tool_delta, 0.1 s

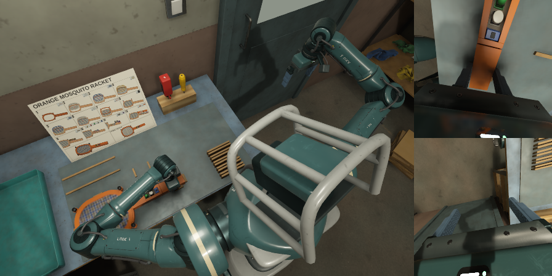R 376 664 611, 0 100 0, -88 0 -48, 110. L -120 945 267, 1 100 0, -48 0 88, 45. Base. Camera 989, 3 89 46, 100 -3 0

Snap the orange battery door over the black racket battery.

R500500500 L500500508500500500490 B500500500
